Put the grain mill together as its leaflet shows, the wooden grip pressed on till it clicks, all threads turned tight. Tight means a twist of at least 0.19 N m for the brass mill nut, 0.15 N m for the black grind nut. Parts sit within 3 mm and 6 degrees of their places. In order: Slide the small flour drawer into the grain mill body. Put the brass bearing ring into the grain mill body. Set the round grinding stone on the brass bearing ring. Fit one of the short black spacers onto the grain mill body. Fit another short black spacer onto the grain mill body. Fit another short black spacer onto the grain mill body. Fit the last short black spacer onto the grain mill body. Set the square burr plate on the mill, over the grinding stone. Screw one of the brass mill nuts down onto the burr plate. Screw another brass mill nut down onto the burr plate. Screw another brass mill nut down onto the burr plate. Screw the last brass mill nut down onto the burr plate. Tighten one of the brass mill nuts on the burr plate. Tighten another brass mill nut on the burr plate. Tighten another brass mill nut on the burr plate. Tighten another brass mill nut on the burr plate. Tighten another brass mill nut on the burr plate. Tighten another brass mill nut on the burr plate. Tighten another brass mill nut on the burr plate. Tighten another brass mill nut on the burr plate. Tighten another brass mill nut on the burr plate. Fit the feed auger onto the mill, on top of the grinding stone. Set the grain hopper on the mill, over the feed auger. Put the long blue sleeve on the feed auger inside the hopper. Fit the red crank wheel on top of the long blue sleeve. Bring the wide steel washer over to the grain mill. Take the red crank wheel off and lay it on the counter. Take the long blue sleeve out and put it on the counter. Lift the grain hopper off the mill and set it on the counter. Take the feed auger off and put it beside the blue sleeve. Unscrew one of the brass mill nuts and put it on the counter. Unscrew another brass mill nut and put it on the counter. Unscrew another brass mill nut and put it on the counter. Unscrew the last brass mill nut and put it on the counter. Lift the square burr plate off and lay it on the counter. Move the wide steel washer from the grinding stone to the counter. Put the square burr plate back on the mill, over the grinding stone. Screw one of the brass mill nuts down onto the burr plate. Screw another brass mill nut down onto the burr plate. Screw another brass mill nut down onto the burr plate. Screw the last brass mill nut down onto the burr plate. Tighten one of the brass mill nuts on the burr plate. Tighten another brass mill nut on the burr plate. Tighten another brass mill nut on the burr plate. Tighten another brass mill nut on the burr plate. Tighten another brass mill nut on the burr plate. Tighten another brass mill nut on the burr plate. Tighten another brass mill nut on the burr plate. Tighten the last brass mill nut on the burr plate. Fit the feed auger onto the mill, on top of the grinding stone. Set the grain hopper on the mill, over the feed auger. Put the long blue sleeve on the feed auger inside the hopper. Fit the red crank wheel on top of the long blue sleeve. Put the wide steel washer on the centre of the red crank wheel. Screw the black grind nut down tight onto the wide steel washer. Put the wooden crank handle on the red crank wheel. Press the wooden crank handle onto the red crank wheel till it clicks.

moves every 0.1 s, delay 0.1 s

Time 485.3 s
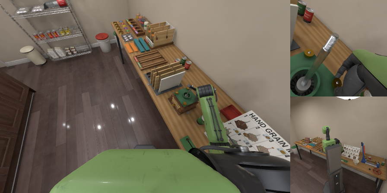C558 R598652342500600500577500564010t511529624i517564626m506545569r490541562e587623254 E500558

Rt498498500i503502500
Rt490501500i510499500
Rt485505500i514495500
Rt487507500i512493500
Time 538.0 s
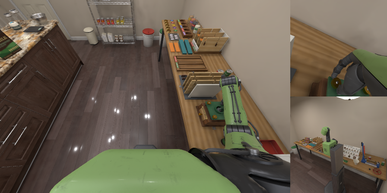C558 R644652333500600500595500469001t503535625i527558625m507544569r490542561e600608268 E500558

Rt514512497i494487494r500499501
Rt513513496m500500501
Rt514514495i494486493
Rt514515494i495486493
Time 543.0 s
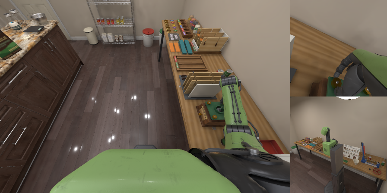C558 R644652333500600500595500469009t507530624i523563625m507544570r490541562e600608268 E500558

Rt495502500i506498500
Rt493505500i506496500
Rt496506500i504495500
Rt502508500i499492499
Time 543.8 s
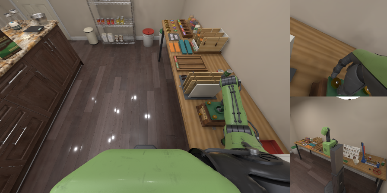C558 R644652333500600500595500469001t502535624i528558625m507544570r490541562e600608268 E500558

Ri494488495
hold
Rt511512498
hold
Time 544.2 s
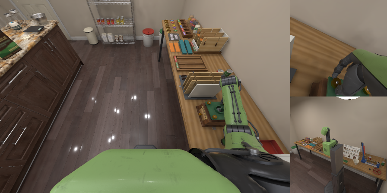C558 R644652333500600500595500469003t506533625i526559625m507544570r490541562e600608269 E500558

Ri496488495
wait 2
Rt507516496i496486494
Rt501508498i499493497
Rt495500499i504501500
Rt494498499i503503500
Rt499496499i499506500
Rt506493500i493507500
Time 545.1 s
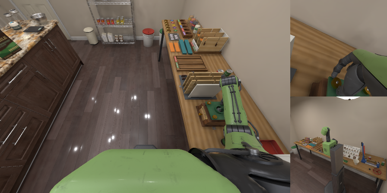C558 R644652333500600500595500469005t502532624i529560625m507544570r490541562e600608268 E500558

Rt512493500i488506500
Rt512495500i488504500
Rt499501500i502499500m500500501r500500501
Rt501501501i500501501m500500504r500500504
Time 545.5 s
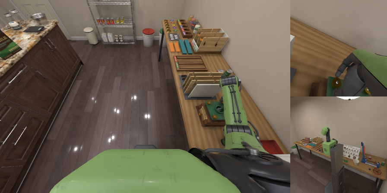C558 R644652333500600500595500469015t512525624i518567625m507544570r490541562e600608268 E500558

Rt502500500i497501500
Rt505497500i494504500
hold
R500499500
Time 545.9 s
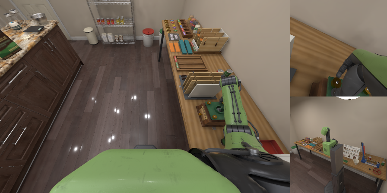C558 R644652333500600500595500469016t514525624i516569625m507544574r490541565e600608268 E500558

R500497500
R500495500500502500500
R500486500500504500500
R500477500500507500500
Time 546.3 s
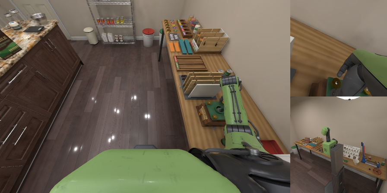C558 R644651333500600500595500468019t515523624i515571625m507544574r490541565e601608269 E500558

R500468500500508500500
R499466500500508500500
R499477500500505500500
R500491499
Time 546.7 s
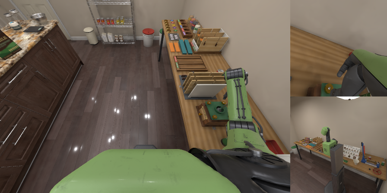C558 R644640333500600500591500458019t515523624i515571625m507544574r490541565e602604272 E500558

hold
hold
hold
hold
B500500495
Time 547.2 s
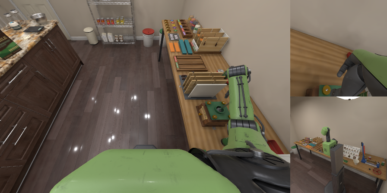C558 R644637333500600500590500456019t515523624i515571625m507544574r490541565e603603273 E500558

B500500481
B500500462
R501500499 B500500447
B500500441
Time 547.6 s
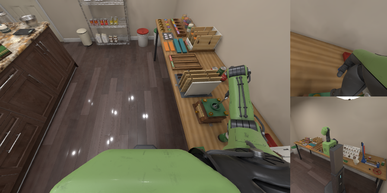C558 R644637333501600500590499456019t515523624i515571625m507544574r490541565e603603272 E500558

R501500499 B500500446
B500500459
R498499501 B500500479
hold
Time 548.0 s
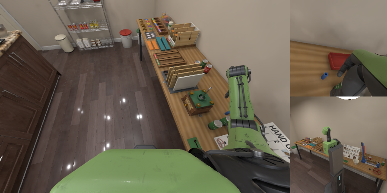C558 R644637333500600500590500456019t515523624i515571625m507544574r490541565e602603274 E500558

R498500501
hold
hold
hold
